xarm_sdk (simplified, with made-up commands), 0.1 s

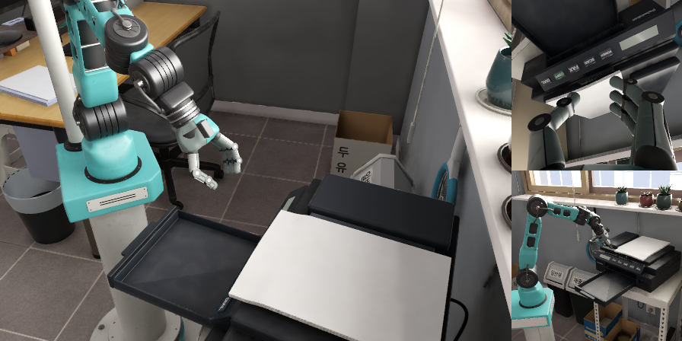R 197 -472 287, 37 -40 -84, 89 40 20, 36, tips 0 -29 122, 19 22 123, 0 22 123, -19 22 123. Camera -21 -1130 795, 33 74 -59, 92 -40 0
arm.set_servo_cartesian([197.3, -471.9, 286.7, 166.6, 30.2, 107.3])
arm.set_gripper_position(289)
arm.move_thumb(0.0, -28.5, 121.9)
arm.move_index(19.3, 22.3, 123.2)
arm.move_middle(0.0, 22.3, 123.2)
arm.move_ring(-19.3, 22.3, 123.2)

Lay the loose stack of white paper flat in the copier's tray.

arm.set_servo_cartesian([196.5, -490.9, 272.1, 156.4, 30.5, 92.1])
arm.set_gripper_position(244)
arm.move_thumb(0.0, -26.5, 121.9)
arm.move_index(19.3, 21.3, 123.1)
arm.move_middle(0.0, 21.3, 123.1)
arm.move_ring(-19.3, 21.3, 123.1)
